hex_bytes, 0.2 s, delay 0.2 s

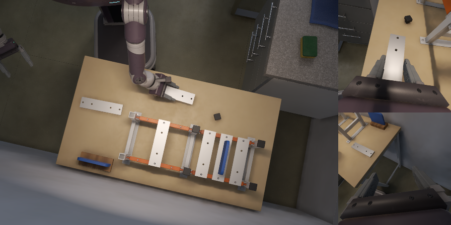R -638 1355 365, 33 70 -63, -89 0 -46, 94. L 18 1462 280, 66 72 -21, -29 -1 -96, 49. Base. Camera 1522, 0 99 13, 100 0 0

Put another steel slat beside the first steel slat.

800800800800800800000800800800800800800959800800800
